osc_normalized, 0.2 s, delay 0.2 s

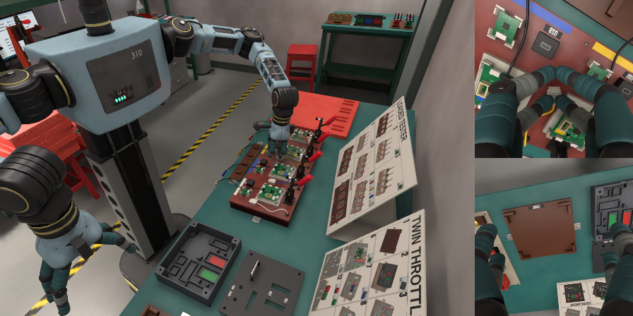R 418 -359 258, 0 0 -100, 0 100 0, 112, tips 19 -66 131, 19 66 131, -19 66 131, -19 -66 131. L 412 296 72, -7 -8 -99, -61 79 -2, 0, tips 19 8 130, 19 -5 131, -19 -8 131, -19 9 131. Base. Camera 787 -400 707, -48 60 -64, 81 59 -5

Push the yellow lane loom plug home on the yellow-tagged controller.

[0.000, 0.000, 0.000, 0.000, 0.000, 0.000, -1.00, 0.000, 0.000, 0.000, 0.000, 0.000, 0.000, 0.000, 0.000, 0.000, 0.000, 0.000, 0.000, 0.029, -0.015, 0.002, -0.039, 0.038, 0.213, 0.99, 0.000, 0.000, 0.000, 0.000, 0.000, 0.000, 0.000, 0.000, 0.000, 0.000, 0.000, 0.000, 0.000, 0.000, 0.000]
